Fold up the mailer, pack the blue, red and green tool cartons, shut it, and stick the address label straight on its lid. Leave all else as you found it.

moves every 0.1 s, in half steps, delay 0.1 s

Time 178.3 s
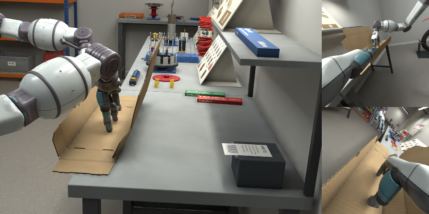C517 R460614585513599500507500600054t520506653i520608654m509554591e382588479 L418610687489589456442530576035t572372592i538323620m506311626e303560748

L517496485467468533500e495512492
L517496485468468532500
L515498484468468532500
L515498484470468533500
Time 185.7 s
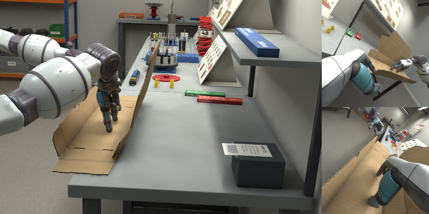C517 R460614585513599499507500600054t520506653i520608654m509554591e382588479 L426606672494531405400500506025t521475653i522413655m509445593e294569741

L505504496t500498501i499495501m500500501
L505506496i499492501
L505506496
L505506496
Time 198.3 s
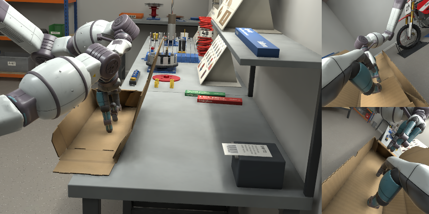C517 R460614585513599500507499600055t519504653i520606654m509554591e382588478 L455590615497594465507535594026t521475654i522410655m508446593e375581716

L506490525496498500500
L507472552493498500500
L508464574492500502500t500501501
L509460582t500502501
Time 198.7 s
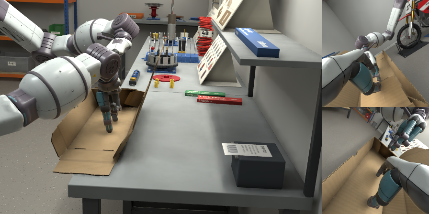C517 R460614585513599500507499600055t519505653i520606654m509554591e382588478 L456588618498593464506536593023t522471652i522410655m508446593e373580719

L512462579507500500500t500503501
L511462564522500500500
L512456526532500499500
L511450490532500499500
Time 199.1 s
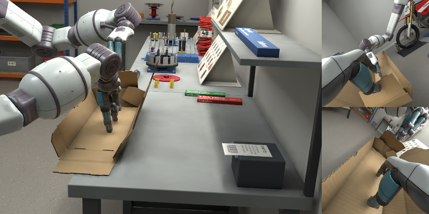C517 R460614585513599500507499600055t519504653i520606654m509554591e382588478 L457579634498595469506532595026t522474654i522410655m508446593e372572726

L510466480520500498500
L507488493
hold
L503502502
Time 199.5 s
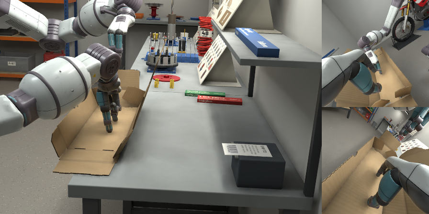C517 R460614584513599500507499600055t519505653i520607654m509554591e382588479 L458572633499599483506517598026t522475654i522410655m508446593e380566725

R498526499 L503504495i500499500
R498494499 L503516469503500499500t500502500i500498500
R499458494t502503501 L503528443507500497500t500500499i500499500
R498434473501500503500t501502500m500500501 L501534427508500495500t500503500i499496500
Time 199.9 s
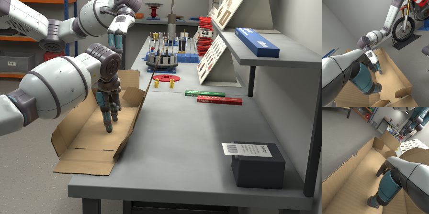C517 R460614585512599500506500600054t520507653i521607654m509554591e382588478 L458574631499599483506517598027t522475654i522409655m508446593e380567724

R494432446500500504500t500502500i500497500m500500502 L498532425507500493500t500501500i499499500
R488448419500498507500t501500500i500498500 L496532424507500493500t500504500i499496500
R488458400502498508500t500507500i500490500m500500499 L498532425507500493500t500501500i500499500
R487468390502500508500t500501500i500498500m500500501 L500532426507500493500t500504500i500496500
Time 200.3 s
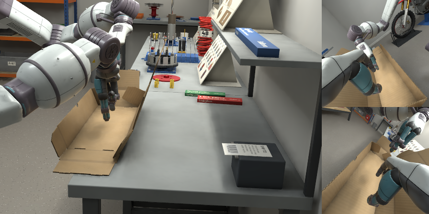C517 R459601575510600499506500600051t521509653i522606654m509554592e383582471 L458580616503599489507511599031t521477653i522406655m508446593e386571716

R485468389499500509500t500504500i500496500m500500501 L500532426507500493500t500501500i500499500
R484468390499500509500t500504500i500497500 L497532427506500494500t500504500i500497500
R485466393501500510500i500495500 L497534427506498494500t500501500i500499500
R483472399504506512500t500504500i500495500 L498538432507498493500t500504500i500496500
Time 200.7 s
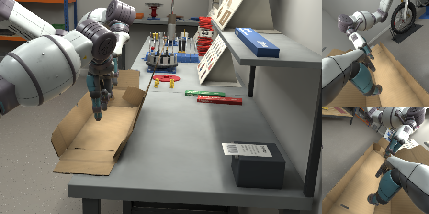C517 R456594552505600500506500600043t522514653i522600654m509554593e375575457 L458587601507600494507505600035t521480653i522404655m508446593e392575707

R484480409509512515500t500504500i500495500 L500544436507500493500t500505500i500495500
R482492424518524521500t500504500 L504554446
R480500438526534526500t500504500i500497500 L505564456
R478506446529538528500t500504500i500498500 L507574467
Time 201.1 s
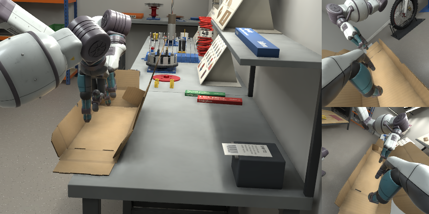C517 R452590533495600508515493599035t522519653i522594654m509554593e364570446 L459596587511599499507500600042t521485653i522399655m508446593e395580697

R477508447529538528500t500504500i500497500 L507576471
R477508447531540527500t500504500i500497500 L505564482
R476508449531540527500t500504500i500496500 L502546489
R474510448531540527500t500504500 L499534497
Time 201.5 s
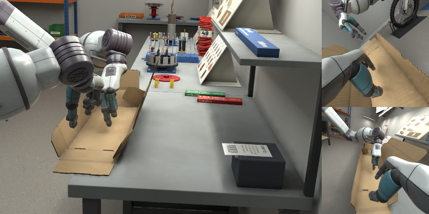C517 R447590523480593532544479587029t521523653i522591654m509554593e348571439 L460611581511599499507500600043t521486653i522398655m508446593e393585692

R472512451531540527500t501507499i501494499m500500499e411490472 L500526500
R469516456531540527500t500501500i500500501m500501500 L501520503
R467522462531540527500t500502500i500499500m500501500 L501520503
R463528472531538527500t500510498i501491498m500500499e406480480 Lt501500500
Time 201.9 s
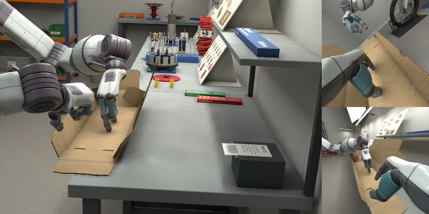C517 R440592513477576560574474562022t522528653i522588655m509555593e324569433 L460614581512599499507501600044t520486653i521398655m508446593e392587692

R459532479529536525500t499500500i500499500m500499500e406478483
R455534485527536524500t500503500i500497500 Li500499500
R453538492527534524500t499495501i499504501m500500501e403512511
R450538492529536525500t500497501e398526525 L502520501t502500501
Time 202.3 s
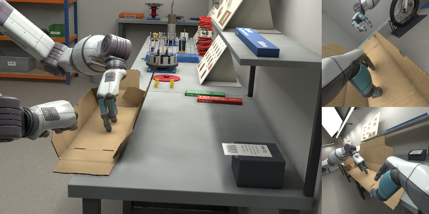C517 R432597509482561577590478538017t521532653i523584654m509554593e310566431 L460614581512599499507501600044t520486653i521398655m508446593e392587692

R446540492531538527500 Le498500503
R443542492531538527500t500499500
R443540492531538527500i500501500
R457532494522530521500 Lt502500500
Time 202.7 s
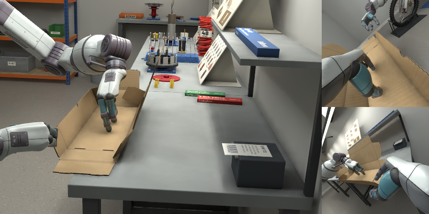C517 R421603508496540591599491508021t521529653i522586655m509554593e288570436 L460614581512599499507500600044t521487653i521399655m508446593e393586692

R479516499511516512500 Li500498500
Lt503500500
R504502500
hold
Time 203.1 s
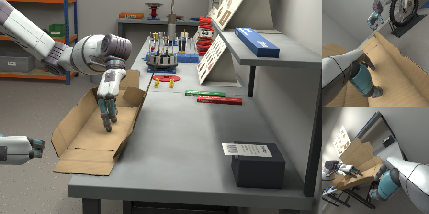C517 R416607508506531595600501493021t521529653i522587655m509554593e277571440 L460614581512599499507500600044t521487653i521398654m508446593e393586692

Lt503499500
Li500498500
R503502499
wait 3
L501522503i500498501
L501526503
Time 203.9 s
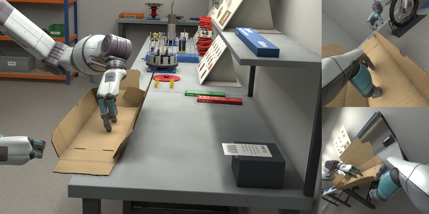C517 R416607507506531595600501494021t521529653i522587655m509554593e277571440 L460614581512599499507500600044t521487653i521398654m508446593e393586692

hold
L501528503
L502530501
Li500497500
Lt504499501
hold
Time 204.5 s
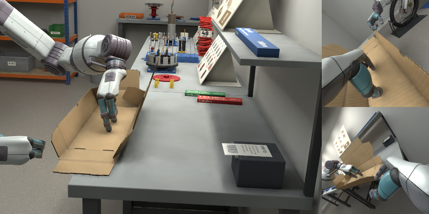C517 R416607507506531595600501494021t521529653i522587655m509554593e277571440 L460614581512599498507501600044t521487653i521398655m508446593e392586692

hold
R508508531
R516512560499500497500
R533512564e541514495
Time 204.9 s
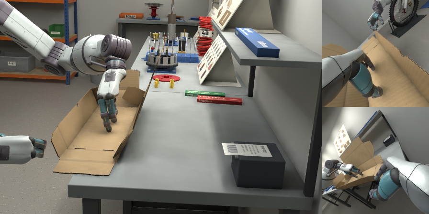C517 R416607512506531595600500494021t521529653i522587655m509554593e277571440 L460614581512599499507500600044t521487653i521398655m508446593e393586692

R549508550500500500500e557510489
R560504540e566510485 Lt504499500
R562502537t500501500i500499500
R550502544t500504500i500498500m500500499 Li500496500
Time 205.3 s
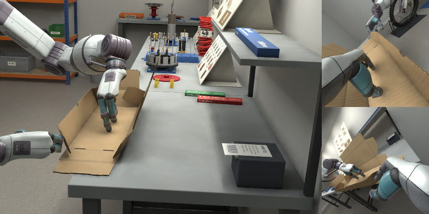C517 R427608523505530595600500495021t521529653i523586654m509554593e292575439 L460614581512599499507500600044t521487653i521398655m508446593e393586692

R534502550t500502500i500500501m499500500
R520504551i500501500m499500500
R513504544t501506499i501494499m500500499
R511502535t501518496i502483496m501500496
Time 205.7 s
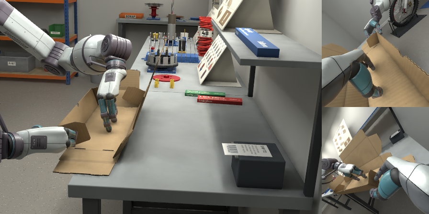C517 R432608532505530595600500495017t521532653i523584655m508554593e298577438 L460614581512599499507500600044t521486653i522398655m508446593e393586692

R511502531t502521495i503480495
R509502523t501516495i502485495m500500496
R508502514t502515495i502488496m500500496
R508502510t502512496i501491497m500500496
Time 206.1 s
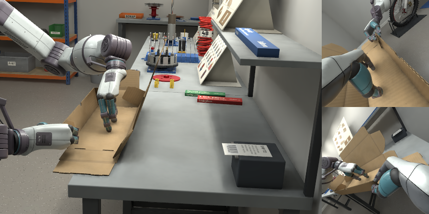C517 R433608538505531595600500494000t522547650i525568651m509554588e303577438 L460614581512599499507500600044t521487653i522398655m508446593e393586692

R508502510t503512496i502490497m500500496 Lt504498501
R509502513t503514496i502488496
R508502514t503515495i502487495m500501498e515494495
Rt503517494i502486495e512494496
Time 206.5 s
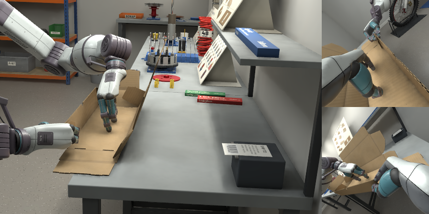C517 R434608538506531595600500494000t522548650i525567651m509554583e304577438 L460614581512599499507500600044t521487653i522399654m508446593e393586692

R505502510t503514495i502489496m500500499 Li500495500
R507502493t501505499i501496499m500499500 Lt504497500i499494500
R510502469t500501500i500500499m500499501
R511502445t500500499i500501500
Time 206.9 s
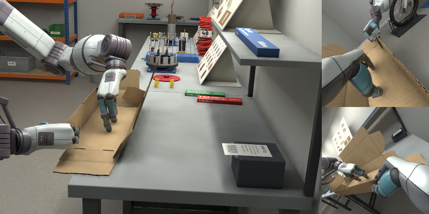C517 R434608537505531595600500494000t522546651i525567651m509555583e305576437 L460614581512599499507500600044t521486653i521397654m508446593e393586692

R510502428t500503499i500499500
R531502422t500503499i500500501
R554502423t500494502i499507502m500500503
R578498426t500489502i498512502m500498504e550512503 Lt504499500i500496500
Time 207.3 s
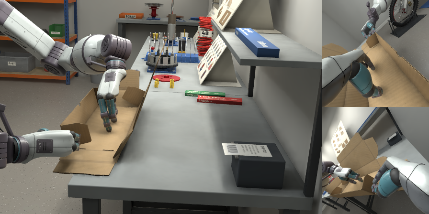C517 R439608523506531595600500494000t522547650i525568652m509554583e301578439 L460614581512599499507500600044t521486653i521397654m508446593e393586692

R588498428t500492502i499509502m500498505e564510503
R595498433t500492501i499509501m500499504e574512507 Li500497500
R597500441i499505501e578514512 Lt504499501
R604500460t500494501i499506501m500501502e588516518
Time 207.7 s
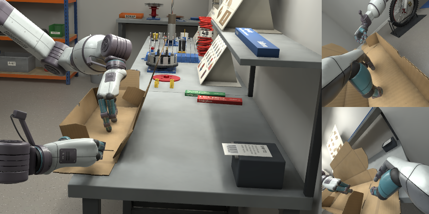C517 R456607509505530595600500495010t522536652i524581654m509552589e314581440 L460614581512599499507500600044t521486653i521398654m508446593e393586692

R611502478t500497501i499503501m500501502e596516524
R614504489t500496500i499504500e602514529
R609504496t500499500i500501500m500501502e599512535 Li500496501
R584506518t500498500i500502500e573510530
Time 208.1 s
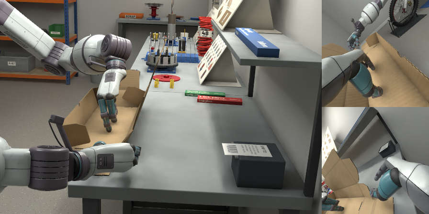C517 R479607504504530595600500496018t521531653i523586655m509553591e335585446 L460614581512599499507500600044t521486653i521398654m508446593e393586692

R550508541e541508521 Li499496501
R509510556e502508508
R480508558500504500500t500499500e473506497
R455510552
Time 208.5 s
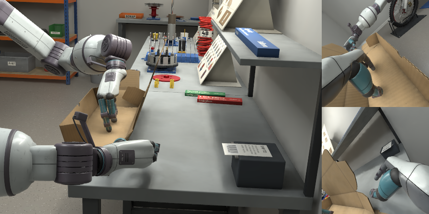C517 R486607513505531595600500495020t521530653i523587655m509554593e346587451 L460614581512599498507501600044t521486653i521398655m508446593e393586692

R445504546
R456504550
R474504559t500501500i500498500 Li500495499
R491504556t500502500i500497500 Lt504499500
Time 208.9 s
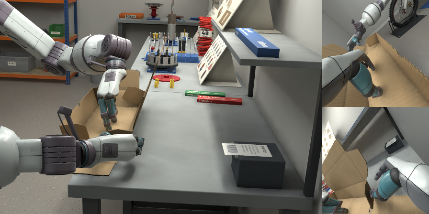C517 R476608524506531595600500494020t521530653i523587655m509554593e336587448 L460614581512599498508501600044t521486653i521398655m508446593e393586692

R499504547t501509498i501490498m500500498
R501506539t502521495i503479494m500500496
R499504535t502524493i504477493
R497502527t503528490i505472489m500500496
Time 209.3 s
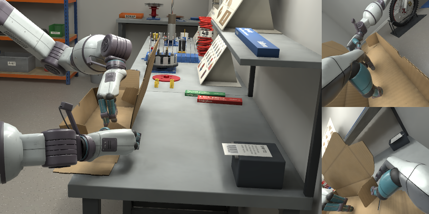C517 R475608533506530595600500494000t522543650i524574652m509554590e337588449 L460614581512599499507500600044t521486653i521398654m508446593e393586692

R498502518t503523491m500500496
R500502512t504523491i504479491m500500496e503494495
R500502514i504478491m500500496e503494495 Li499495501
R498502518t504523490i504477490m500500496e503498499
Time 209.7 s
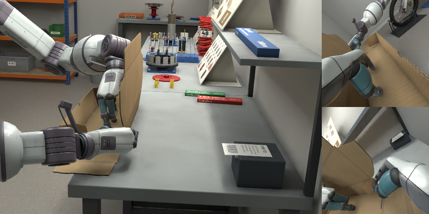C517 R474608535506530595600500493000t522550649i525568651m509554585e337588449 L460614581512599499507500600045t521487653i521398654m508446593e393586692

R499504521t505525489i505475489m500500496e502502501
R500504519e503502502 Lt504496501
Rt504525490m500501498e502502504 Li500492500
Rt504523491i504477490m500501498 Li500491500
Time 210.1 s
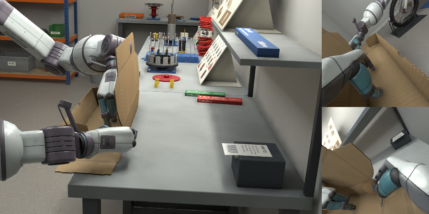C517 R474608536506530595600500493000t521550649i525568651m509554580e337587448 L460614581512599499507501600045t522489653i521401655m508446593e392586693

Rt504521492i504478491m500501498 Lt503495500
Rt503518493i503481492 Lt503494500i500490500
Rt503516494i502483493
R500504512t502512496i502488496 Lt503494500i500489500
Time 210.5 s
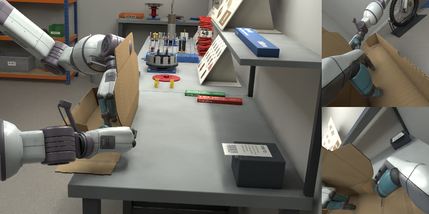C517 R474608535506530595600500493000t521550650i525568652m509555578e336587448 L460614581512599499507500600045t522488653i521400655m508446593e392586693

R496506495t501504499i501496499 Lt503493500
R490504475t501500500i501500500 Lt504493500i500489500
R489504450t500499500i500500499
R491504433t500499500i500496499 Li500491500
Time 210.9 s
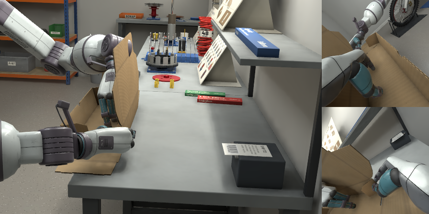C517 R472608533506530595600500494000t522550650i526573654m509555578e335587448 L460614582512599499507500600044t522485653i521397655m508446593e392586693

R492500442i500495498
R492496464503500499500t500493501i499505501m500499506 L499524497
R490494482504498500500t500487502i498512502m500499507 L499496497
R488492490506498502500t500491502i498509502m500500507 L498462499t502496501i500495500
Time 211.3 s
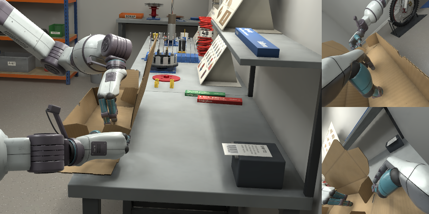C517 R470607523506530595600499494000t521545651i525572653m509555582e330586446 L460614582512599499507500600046t522486653i521394655m508446593e392586693

R484488495507500500500t500492502i498509501m499500508 L501420506t499494500i501510500m500500499
R481486497506500499500m499500507 L500396519t498487498i502522499m500500496
R481486497506500499500t500493501i499507501m500499504 L501392532t498505500i500498500m500500501
R483488496504500500500t500497500i499502500m500500502 L504400543t498507500i499498500m500500502
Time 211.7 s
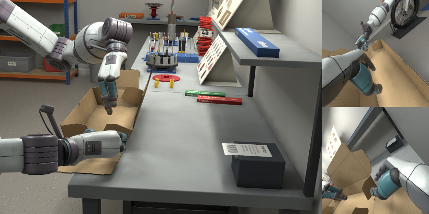C517 R466604521506526596600500494013t521535653i523583654m508554591e326586446 L460598583512599499507501600029t523475653i523405655m508446590e396581694

R485490498506500499500t500495500i499504500 L505416560496500502500
R483488496507500500500t500499500i499501500 L503436578491500506500t499500500i500502500
R482488498t500496500i499505500m500500501 L501458598487500509500t500499500
R483486496504498500500t501498500i500502500 L502472613485502509500t501493500i501505500m500500499
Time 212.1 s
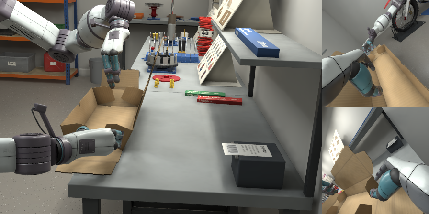C517 R463601520506521597600500493019t521531653i522587655m508554592e322587446 L461581597510599494507505600040t521483653i521399655m508446593e397574702

R482490498506498499500t500495500i499505500 L502482620483502508500t501499500i500501500m500501500
R483488496507500500500t500498500i500502500e484502499 L504484621482500510500t500497500i500503500m500500501
R483488496507500500500t500495500i499505500e483500496 L504482621482500510500t500498500i500505500m500500501
R483488496507500500500t500498500i500502500 L502482620484502511500t500492499i500509499m500500498
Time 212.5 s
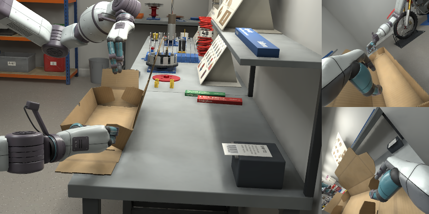C517 R459599520506518598600500494025t521527653i522591655m509554593e319586445 L461576621504598482507518598035t522480653i522402655m508446593e385571717

R483488496t500495500i499504500 L502486620485502509500t500501500i500501500m500500499
R484490499506498499500t500498500i500501500 L503494618482502510500t500499500i500501500
R487490499507498500500t500495500i500505500 L505508619476500508500t500499500i500503500
R487492501507500500500t500498500i500502500 L506526618468500506500t500489498i501512498m500500498
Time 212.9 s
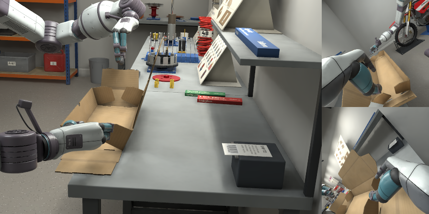C517 R456596519506514599600500494031t521523653i521595655m509554593e315586445 L461573644498595468507532595030t521477653i522407655m508446592e374568727

R491492504t501495500i500504500 L506542618463500505500t500498500i500502500m500500501e447518516
R491494506504500500500t501498500i500502500 L507550616462500504500e459522505
R495496508t500495500i500505500 L510554615462500504500e475526494
R495500511t500498500i500502500 L509554605465500504500e491526485
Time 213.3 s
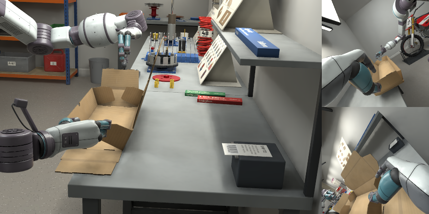C517 R454594520506511599600500494037t522519653i522599655m509554593e313587446 L462580668497583444505556583025t521473653i522410655m508446593e364572731

R499500513t500495500i500504500 L505538567477500502500e499516487
R499500513t500498500i500502500 L501516524e503504495
R499502513t500495500i500505500 Le503500499
R500502514t500498500i500502500 L499500497502502501500
